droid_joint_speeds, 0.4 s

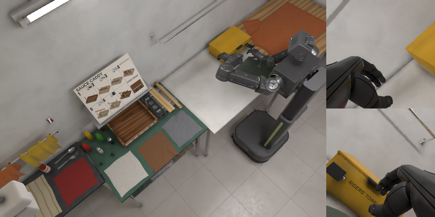R joints 24 50 -72 125 -43 -70 92, 471 -151 126, 67 0 -74, 74 0 67, 26, tips 13 20 105, 18 59 105, 3 59 106, -11 60 102, -23 61 91. L joints 109 37 -126 122 29 -66 109, 545 116 231, 31 0 -95, -95 1 -31, 26, tips 12 -20 105, 17 -59 105, 4 -59 106, -11 -59 102, -23 -61 92. Torso joints 781. Base. Camera -246 1200 1821, 42 -24 -87, -64 -76 -10

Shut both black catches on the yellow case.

[0.09, 0.18, 0.11, 0.10, 0.22, 0.09, -0.03, 0.68, 0.000, 0.000, 0.000, 0.000, 0.000, 0.000, 0.000, 0.000, 0.000, 0.000, 0.000, 0.000, 0.000, 0.000, 0.000, -0.20, -0.32, 0.11, -0.06, -0.25, -0.33, 0.24, 0.67, 0.000, 0.000, 0.000, 0.000, 0.000, 0.000, 0.000, 0.000, 0.000, 0.000, 0.000, 0.000, 0.000, 0.000, 0.000, 0.000, 0.000, 0.000, 0.000]
